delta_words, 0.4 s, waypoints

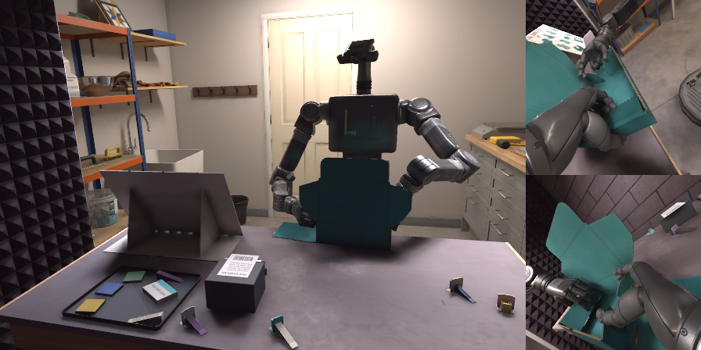R 204 440 1170, 92 13 -36, -34 -13 -93, 79, tips 23 9 123, 21 106 124, 8 101 126, -10 41 66, -21 39 59. L 374 466 1111, 0 100 0, 96 0 -26, 53, tips 15 -13 124, 21 -80 125, 4 -81 125, -12 -80 121, -27 -83 110. Base. Camera 1414, -1 24 97, 100 4 0

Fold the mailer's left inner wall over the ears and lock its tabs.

R right 2 down 13 away 2 tipaway 2 tipright 1 close 1t493497500i500500500m490494501l500500500 L right 5 down 11 near 1 cw 2 close 12t500491499i500505500m500502500r500505500l500504500 B500500500
